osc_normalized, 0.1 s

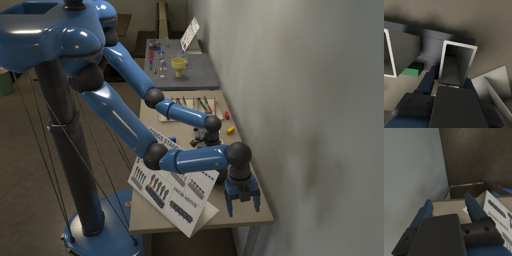R 588 -548 258, 18 -12 -98, -98 -1 -18, 79. L 551 -145 98, 1 0 -100, -1 -100 0, 57. Base. Camera 328 -1095 992, 11 81 -58, 99 -11 4

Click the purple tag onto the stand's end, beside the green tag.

[0.000, 0.000, 0.000, 0.000, 0.000, 0.000, -0.68, 0.000, 0.000, 0.025, 0.000, 0.000, 0.000, -0.01, 0.000, 0.000, 0.000]
